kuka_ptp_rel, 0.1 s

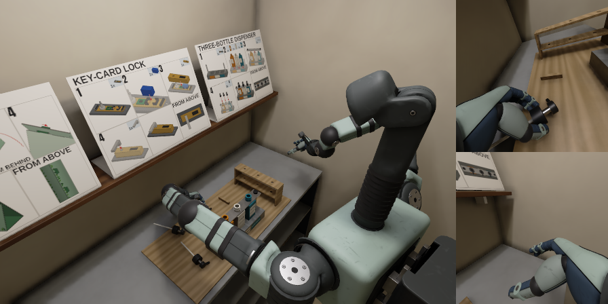R joints 146 44 33 132 64 39 71, 526 -300 229, 71 28 -64, 38 -93 1, 70, tips 13 0 105, 19 81 107, 5 84 105, -8 34 56. L joints 93 16 33 42 -9 -51 -40, 623 124 27, -37 -27 -89, -74 67 10, 29, tips 12 -16 105, 21 -58 105, 6 -58 105, -8 -36 46. Torso joints 748. Base. Camera -100 490 866, 68 -48 -56, -58 -82 -1

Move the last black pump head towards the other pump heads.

R: GRIP(54.0)
R: SET_thumb({thumb_x 0.1, thumb_y 1.6, thumb_z 0.4})
R: SET_middle({middle_x 0.0, middle_y -4.3, middle_z 0.0})
L: PTP_REL {A1 0.02, A2 0.01, A3 -0.01, A4 0.05, A5 0.00, A6 0.03, A7 0.00}
L: GRIP(29.0)
